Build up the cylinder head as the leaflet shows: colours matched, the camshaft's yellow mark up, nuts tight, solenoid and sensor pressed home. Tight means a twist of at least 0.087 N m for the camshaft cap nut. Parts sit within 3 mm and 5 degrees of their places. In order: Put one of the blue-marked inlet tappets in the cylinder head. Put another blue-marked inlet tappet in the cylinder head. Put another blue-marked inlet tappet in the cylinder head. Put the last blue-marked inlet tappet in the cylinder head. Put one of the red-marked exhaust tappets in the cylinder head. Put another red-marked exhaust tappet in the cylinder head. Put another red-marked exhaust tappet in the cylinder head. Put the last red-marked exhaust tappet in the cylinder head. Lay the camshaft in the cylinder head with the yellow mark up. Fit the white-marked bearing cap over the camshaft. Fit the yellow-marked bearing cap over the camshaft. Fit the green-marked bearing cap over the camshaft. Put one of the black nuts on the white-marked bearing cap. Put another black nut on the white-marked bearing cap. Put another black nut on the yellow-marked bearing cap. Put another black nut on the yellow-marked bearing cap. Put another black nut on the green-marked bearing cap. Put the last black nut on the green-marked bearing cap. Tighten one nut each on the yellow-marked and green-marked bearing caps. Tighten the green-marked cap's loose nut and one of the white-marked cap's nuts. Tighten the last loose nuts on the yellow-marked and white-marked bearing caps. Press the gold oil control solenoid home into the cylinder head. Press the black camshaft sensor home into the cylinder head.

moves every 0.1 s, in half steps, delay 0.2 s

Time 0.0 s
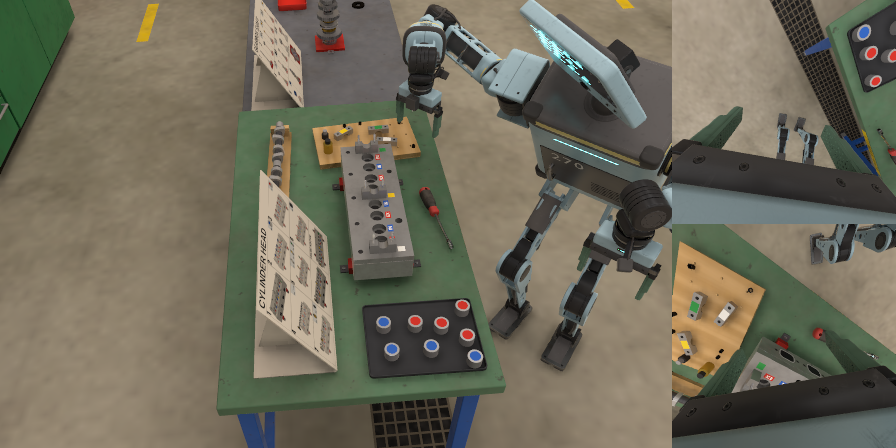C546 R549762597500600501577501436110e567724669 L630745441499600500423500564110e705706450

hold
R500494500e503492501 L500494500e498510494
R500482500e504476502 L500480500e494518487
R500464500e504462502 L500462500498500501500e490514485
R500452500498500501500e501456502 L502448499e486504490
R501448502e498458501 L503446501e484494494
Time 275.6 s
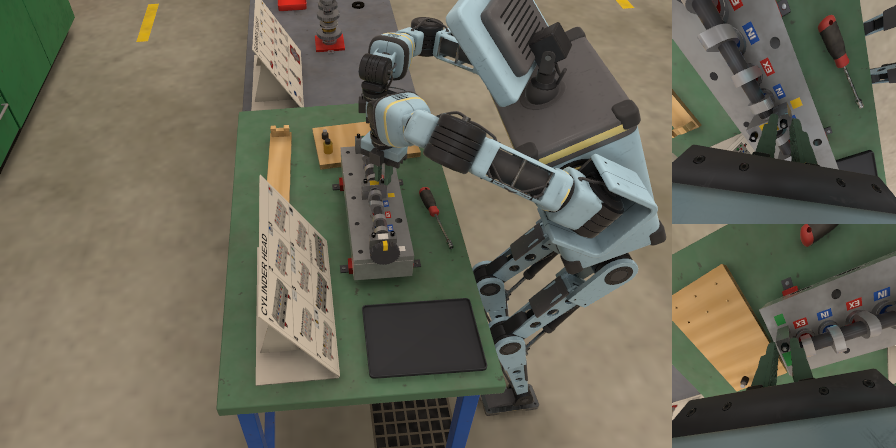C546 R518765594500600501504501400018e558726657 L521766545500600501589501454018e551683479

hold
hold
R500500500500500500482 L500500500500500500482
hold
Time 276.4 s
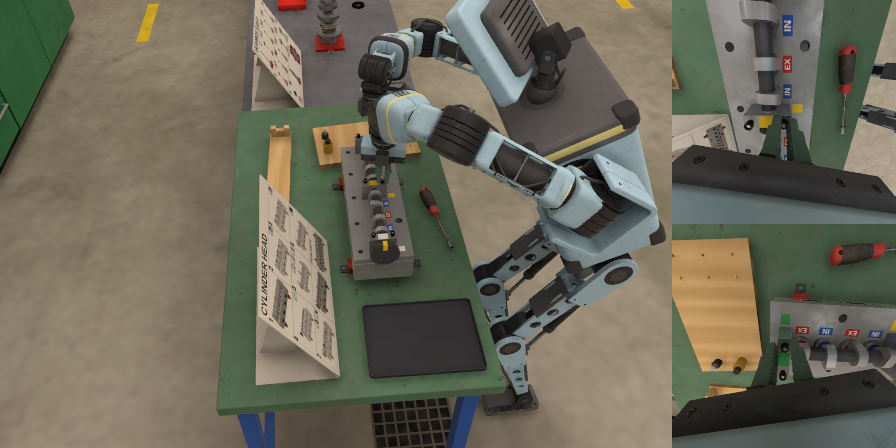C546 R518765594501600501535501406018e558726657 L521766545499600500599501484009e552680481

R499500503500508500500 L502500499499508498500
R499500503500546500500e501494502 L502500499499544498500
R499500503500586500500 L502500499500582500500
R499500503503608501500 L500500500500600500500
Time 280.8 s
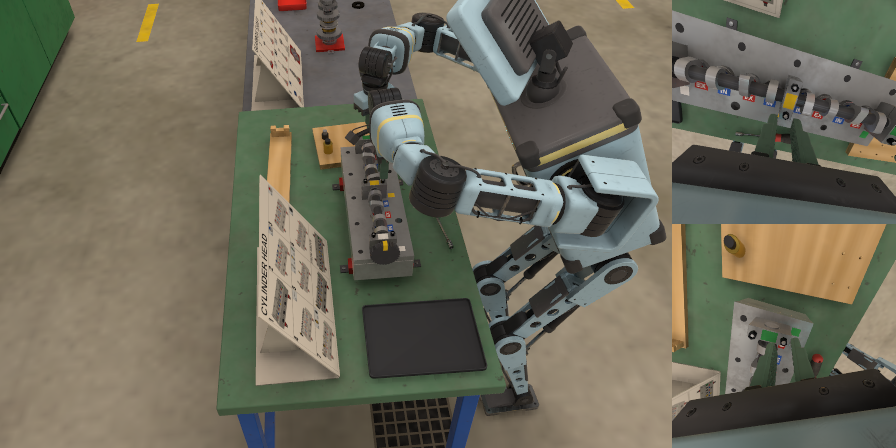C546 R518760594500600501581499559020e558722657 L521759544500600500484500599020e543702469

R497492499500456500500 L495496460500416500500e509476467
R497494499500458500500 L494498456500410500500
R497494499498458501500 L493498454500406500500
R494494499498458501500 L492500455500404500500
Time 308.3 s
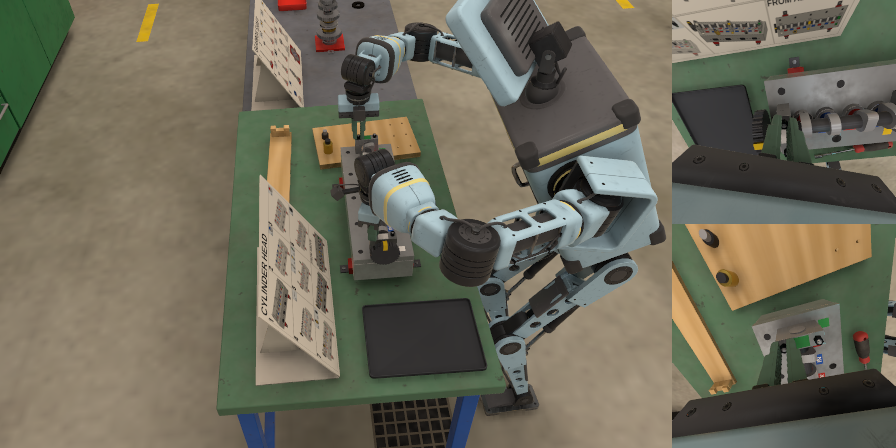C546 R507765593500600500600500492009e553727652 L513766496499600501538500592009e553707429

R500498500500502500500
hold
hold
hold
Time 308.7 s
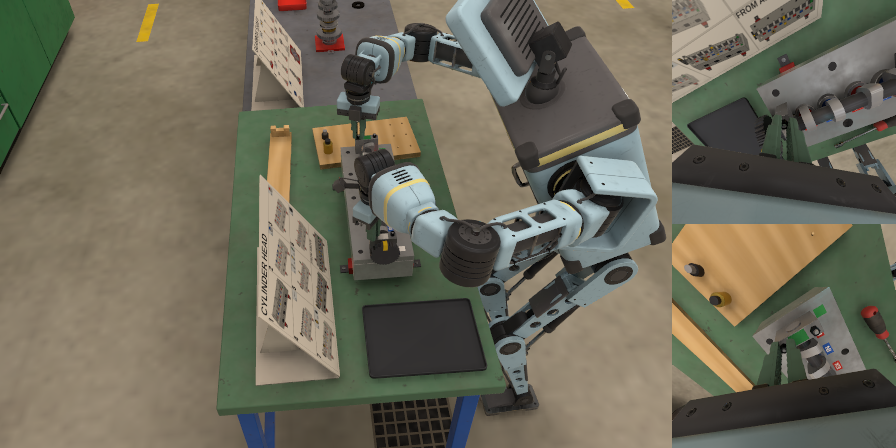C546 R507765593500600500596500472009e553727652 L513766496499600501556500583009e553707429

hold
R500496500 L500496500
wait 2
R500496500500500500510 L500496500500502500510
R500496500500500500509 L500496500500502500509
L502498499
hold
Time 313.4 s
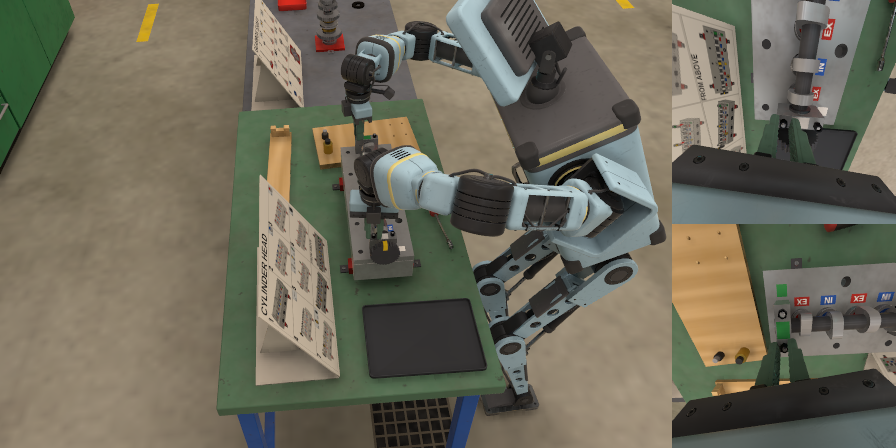C546 R507765593500600500524500403010e553726652 L513766496500600500600500492010e557685438

R498500501500526500500 L500500500500522500500
R498500501500570500500 L500500500500560500500
R498500501500602500500 L500500500500588500500
R498500501500614500500 L500500500500598500500
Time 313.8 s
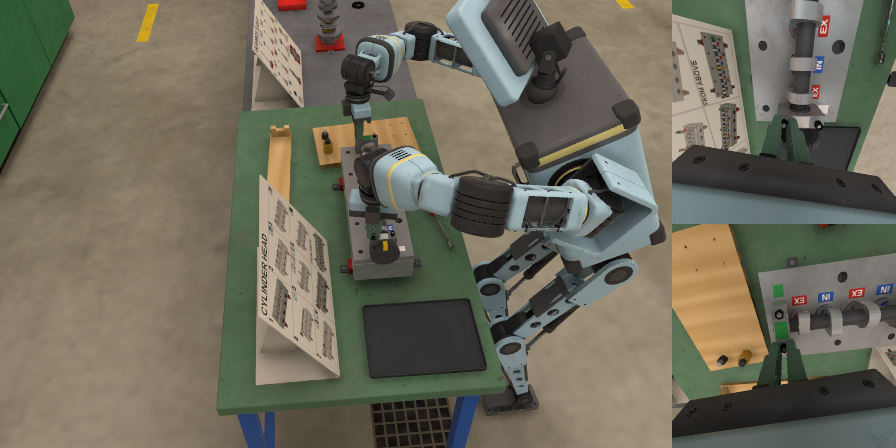C546 R507765593500600500517500401009e553726652 L513766496500600500599501486009e557685437

R499500503500616500500e501496502 L500500500500598500500
R499500503500618500500 L500500500500600500500
R499500503500618500500 L500500500500600500500e497514495
R499500503500618500500 L498500501500598500500
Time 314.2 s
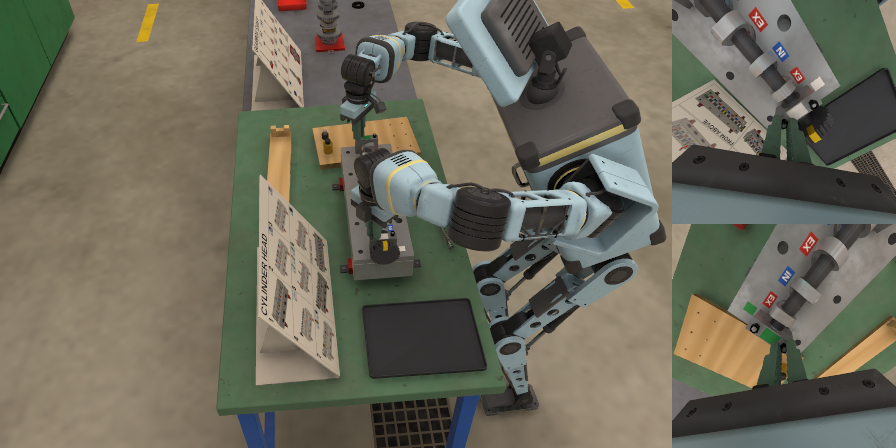C546 R507765592500600500442500418009e553726652 L513766496500600500568500427009e556690435

R499500503500616500500 L498500501498598501500
R499500503500614500500 L498500501500598500500
R501500504499616498500e501494502 L498500501500600500500e497514492
R502500503499618498500 L498500501500598500500
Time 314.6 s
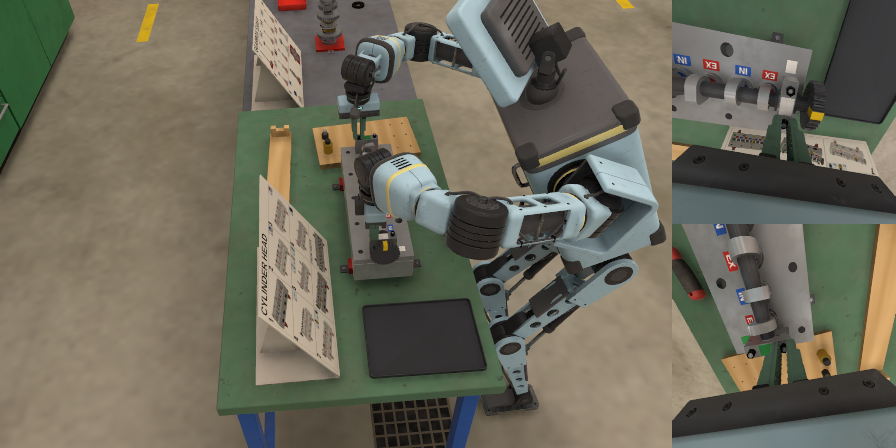C546 R506765592500600500400500501009e553727652 L513766496500600500492500400009e555694433

R502500503501616497500 L498500501500598500500
R502500503501616497500 L498500501501600502500
R502500503501616497500 L499500503501598502500e498512497
R504500502501618497500 L499500503500600500500
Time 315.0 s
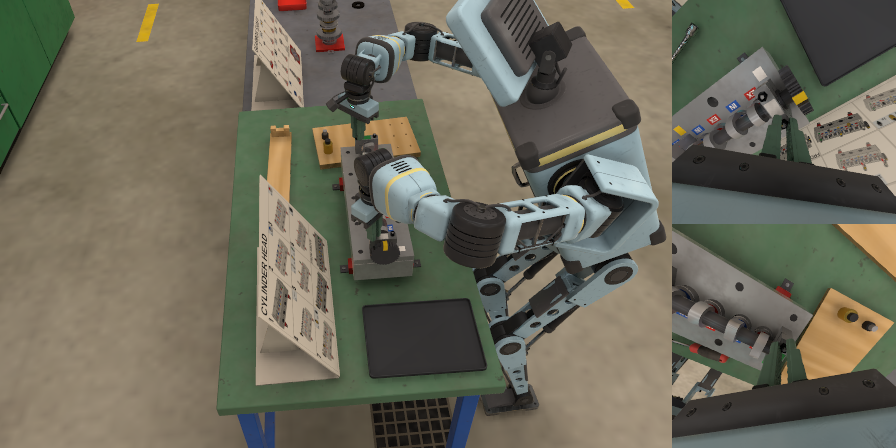C546 R506765592500600499435500576009e553726652 L513766496500600500427500431009e554697432

R504498502501616497500e500496500 L499500503500600500500
R504498502501616497500 L499500503500600500500
R503498501499618498500 L499500503500600500500
R503498501499618498500 L499500503500600500500e499508498
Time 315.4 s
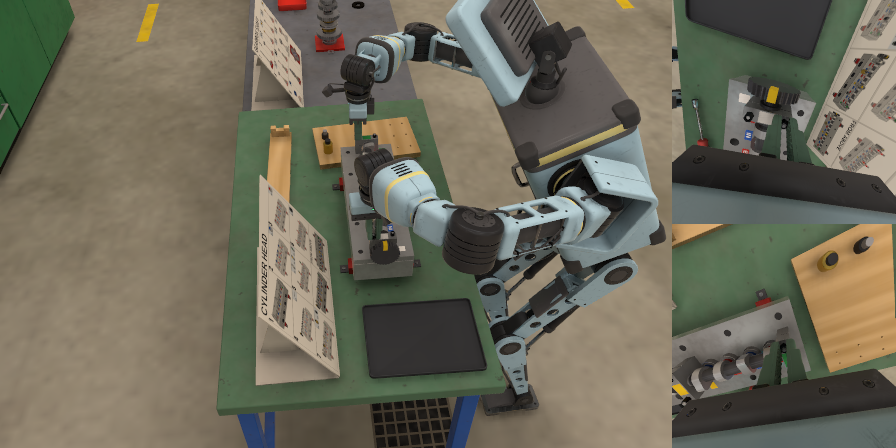C546 R506765593500600500513500599009e553727652 L513766496500600500400500497009e554700431

R503498501499606498500 L499500503500592500500
R503498501499588498500e500494500 L499500503500580500500
R503498501499574498500 L501500502500572500500
R503498501499570498500 L501500502500570500500
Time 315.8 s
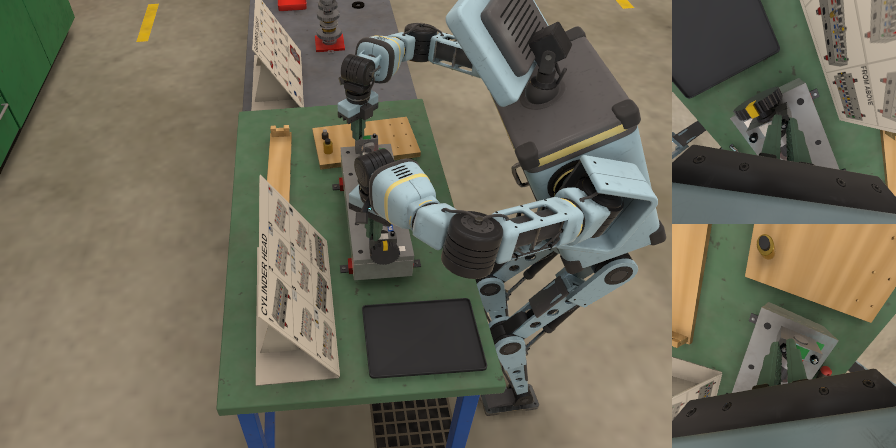C546 R506765593500600500581500559009e553727652 L513766496499600500422500562009e554702430

R502498499499568498500 L501500502500570500500
R502498499500568500500 L501500502500570500500
R502498499500556500500 L501500502500554500500
L501500502499526498500
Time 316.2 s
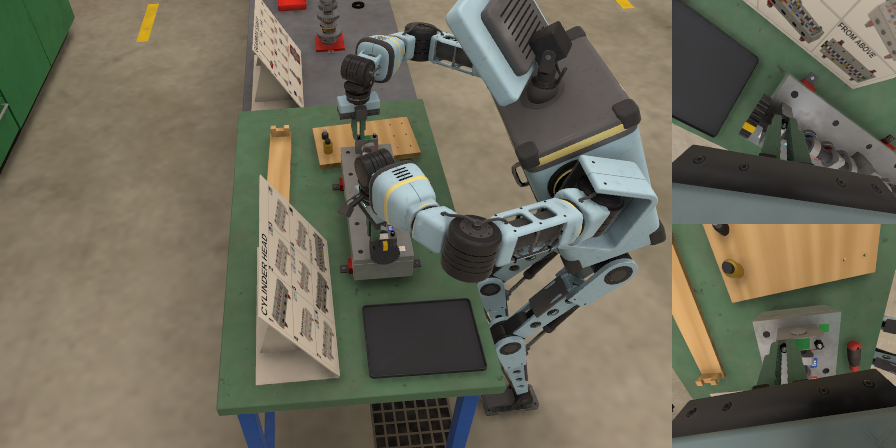C546 R506765593500600500599500511009e553727652 L513766496499600500463500593009e554705430

R501498502499508498500
L500500500500504500500
hold
hold
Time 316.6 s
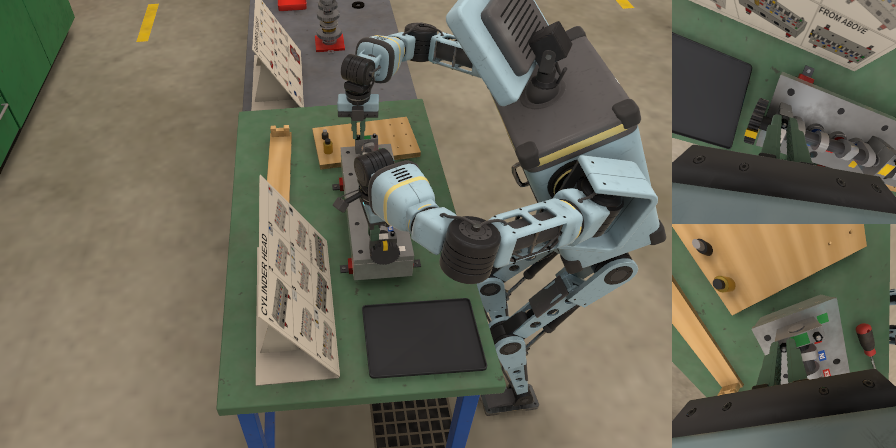C546 R506765593500600500600500493010e553727652 L513766496500600500479500598010e553706430

R501498502502502499510 L500500500500500500511
hold
R501498502500500500500
R500500500
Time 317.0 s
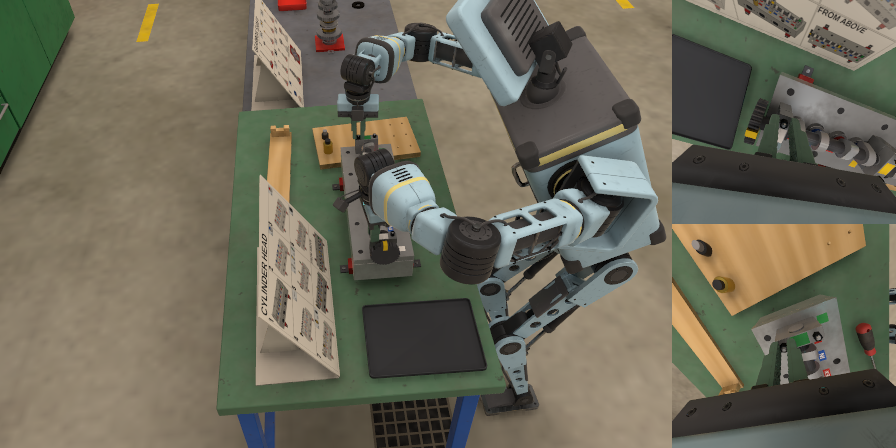C546 R507765593500600500600500493018e553727652 L513766496499600500480500598020e553706430

R500492500500498500500 L500492500500496500500
R499476498500492500500 L500482500500488500500
R501464497500480500500 L500476500500468500500e503478505
R501468497500466500500 L501478502500442500500e503476505
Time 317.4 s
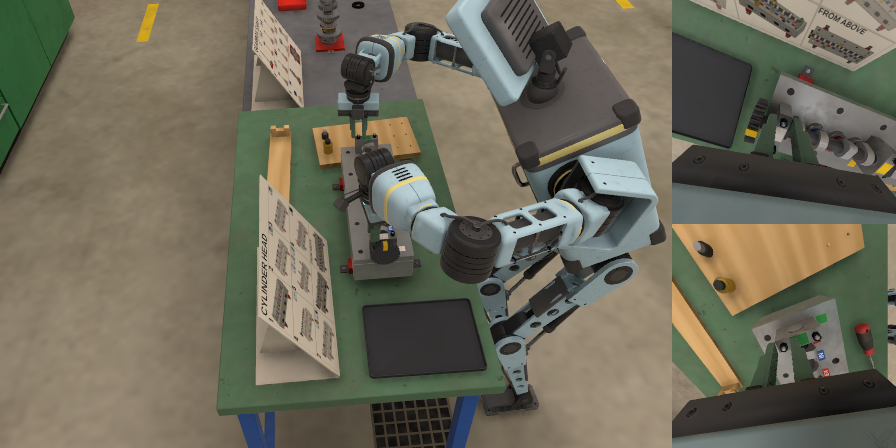C546 R507764593500600500600500494020e553727652 L513765496499600500478500598021e553705430

R500476493500458500500 L500484500500428500500e504482502
R499484488500452500500e493484493 L500488500500428500500e504486502
R501490483501446502500e494472494 L500490500500436500500e501488502
R503490479501434502500e493476490 L500490500500446500500e504490502
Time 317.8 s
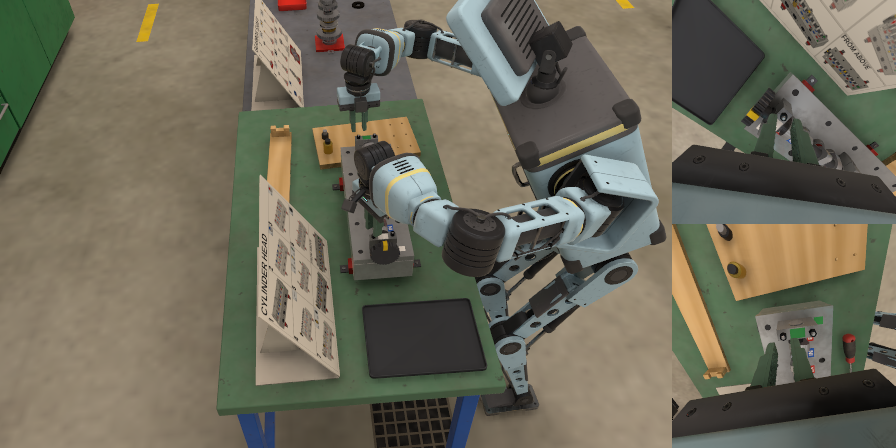C546 R507758592500600500598500520020e552724651 L513761496500600500440500580021e554701430

R503494472500420500500e487490484 L503492501500454500500e501490502
R501498466500406500500 L503494501500456500500e504488499
R502498463500396500500 L503494501500456500500
R503500462500392500500 L504494499500456500500
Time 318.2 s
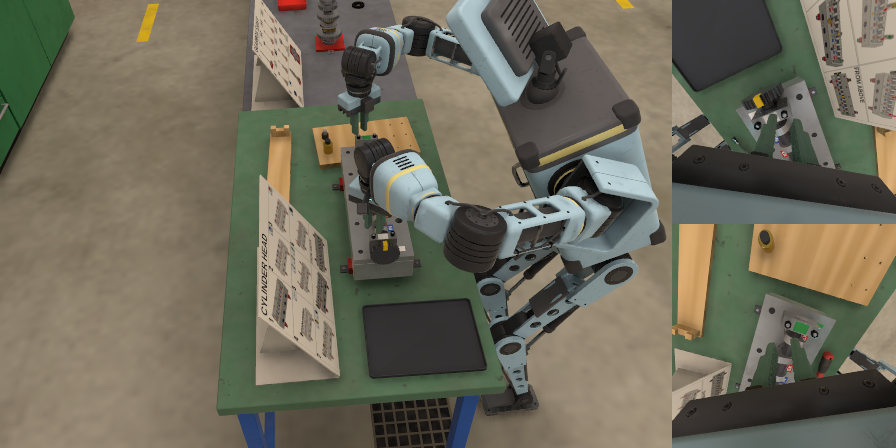C546 R507756586500600500575500567020e550720648 L513759496500600500414500550021e555699431

R502500460500392500500 L504494499500458500500
R502500460498392501500 L504496499500456500500
R502500460498390501500e486478476 L506496501500454500500
R503500462501390502500e487476477 L506496501500452500500
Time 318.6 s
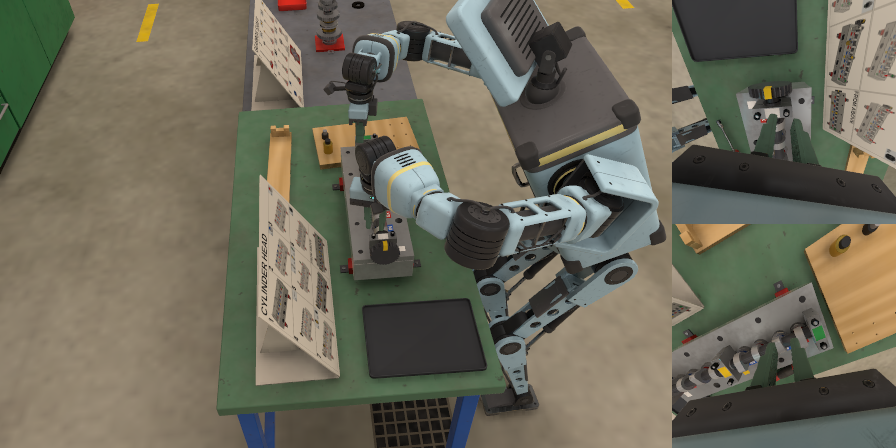C546 R508756578500600500504500600020e546721643 L514758496500600500402500520021e555697431

R503498462501390502500e485488474 L507496500501450502500
R502502460500390500500e484502472 L510498501500446500500
R502498460498390501500 L510496501500442500500
R503500462498392501500 L508498502500440500500
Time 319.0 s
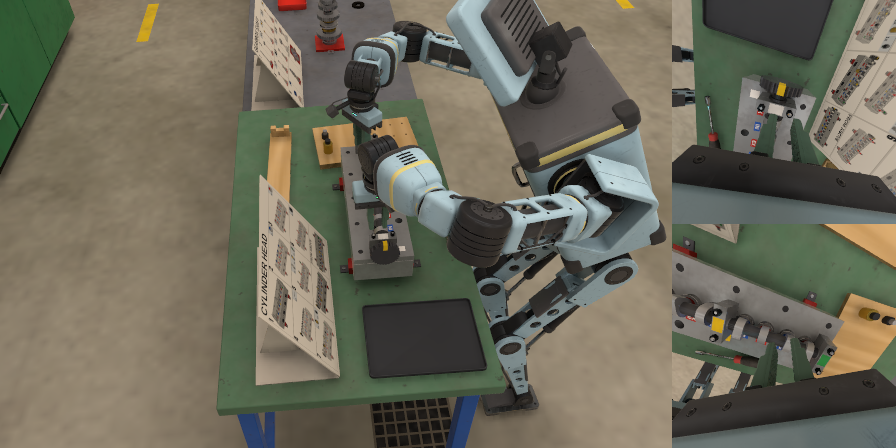C546 R508756570500600501430500572020e543718637 L515757496500600500401500483021e556695431

R503502462500392500500 L510498501500434500500e507484500
R502500460500392500500 L511498502500428500500e508478502
R502500460500390500500 L513500501500420500500e508480502
R503500462500390500500 L513500501501412502500e510480501
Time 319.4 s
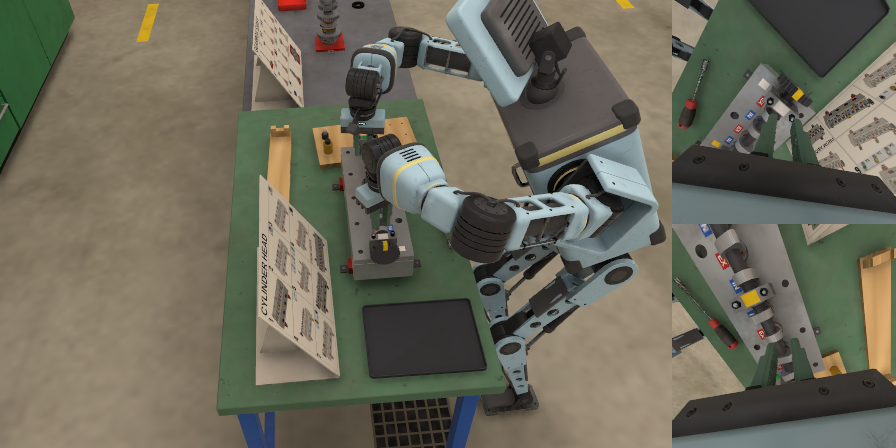C546 R509756561500600500400500499020e539719631 L517757496500600500420500440021e557692431

R503500462500394500500 L514502500500408500500e510480501
R501498466498404501500 L516498502500412500500e509478503
R502500467498416501500e493486476 L513500501500420500500e509480503
R502504467501428502500e494478477 L513502501500428500500
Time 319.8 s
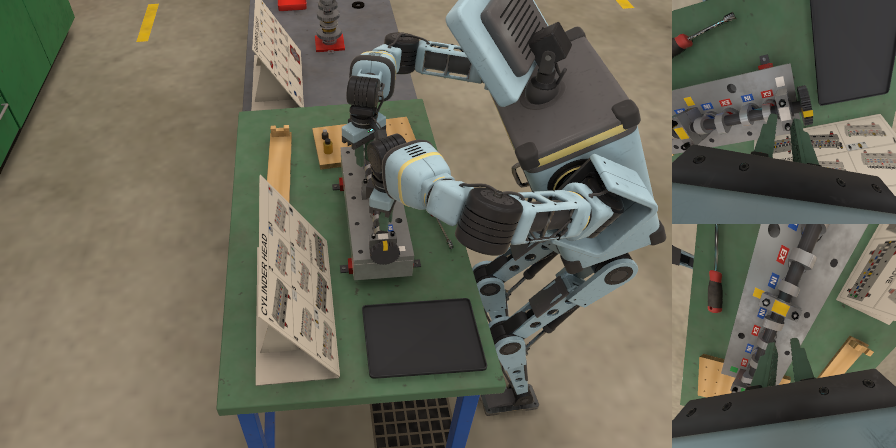C546 R509756553501600500430500429020e536719623 L520757496500600500472500404021e559688431

R500502468501452502500e494484473 L513504501500446500500
R503508472500474500500e494498477 L513508501500466500500
R502510482 L510508501500484500500
R502508492500498500500 L506508501500494500500
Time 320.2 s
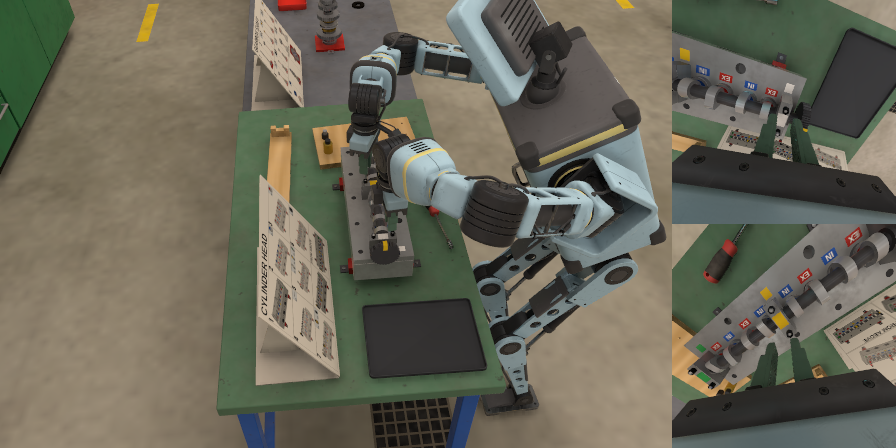C546 R510756546500600500468500405020e535716618 L523757497500600500518500402021e561684432

R499502498
hold
L500502500
R500500500
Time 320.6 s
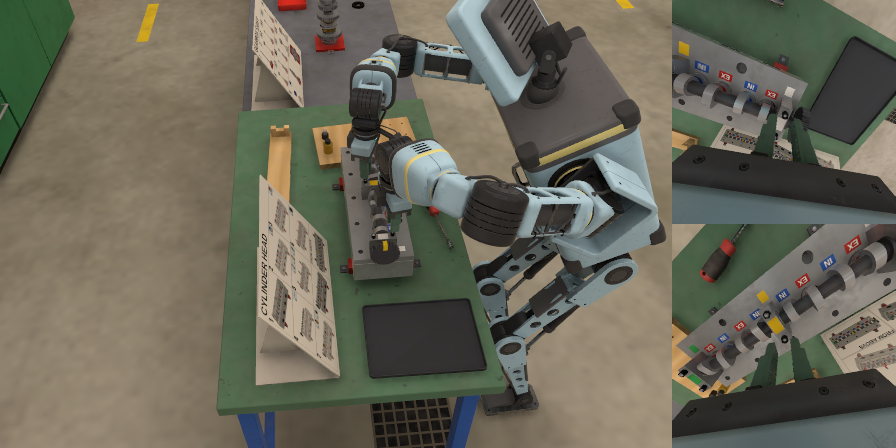C546 R510758544500600500470500404020e534716616 L524759497500600500523500403021e561684431

hold
hold
R500514500 L502514499
R499526498 L501526497
R499532498 L501530497
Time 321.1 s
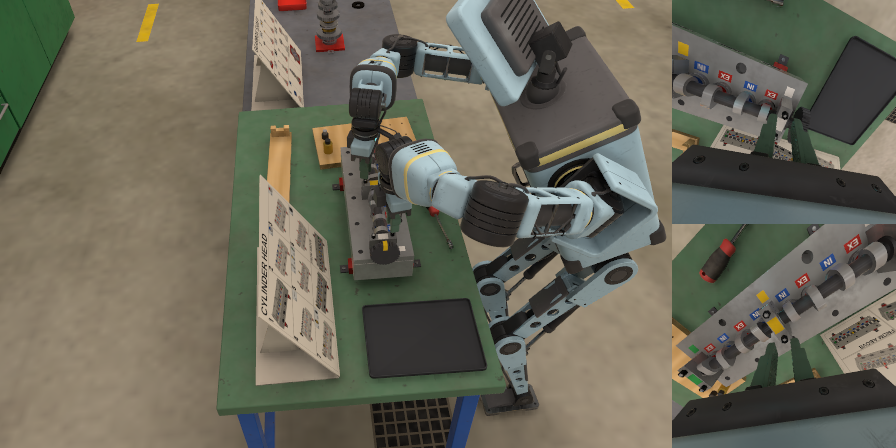C546 R510758544500600500470500405020e534716616 L524759497500600500523500403021e561684431

R500528500 L500526500
R501520502 L500520500
R500512500 L500512500
L500506500
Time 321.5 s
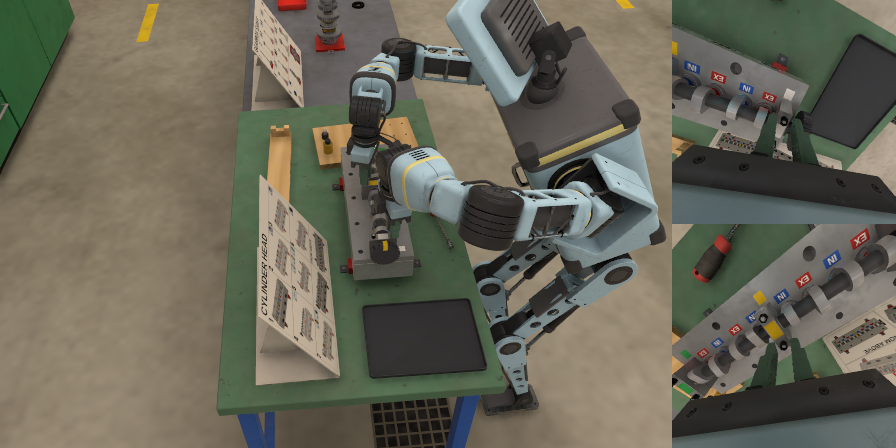C546 R510764544500600500470500405020e534719616 L524765497500600500523500403021e560686431

hold
hold
hold
R500500500500498500480 L500500500500500500480
